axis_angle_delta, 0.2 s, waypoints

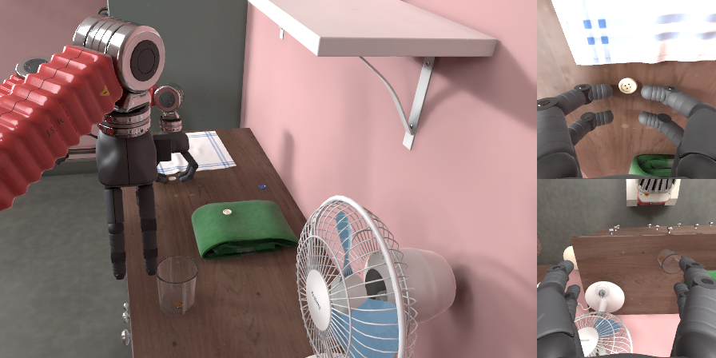R 472 -247 320, 0 0 -100, 0 100 0, 126, tips 18 -74 147, 18 74 147, -18 74 147, -18 -74 147. L 605 381 5, 0 -22 -97, 100 1 0, 31, tips 18 23 131, 18 -24 130, -18 -24 131, -18 24 131. Camera 462 -781 716, 30 81 -51, 95 -29 9

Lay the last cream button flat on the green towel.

right position: 0.0 0.0 0.0; rotation: 0.21 -0.92 0.33 0.1; index: 0.0 0.0 0.0; middle: 0.0 0.0 0.0
left position: 0.0 0.0 -0.4; rotation: -0.30 -0.83 0.47 0.1; gripper: 3.1; thumb: 0.0 0.0 0.0; index: 0.0 0.0 0.0; middle: 0.0 0.0 0.0; ring: 0.0 0.0 0.0
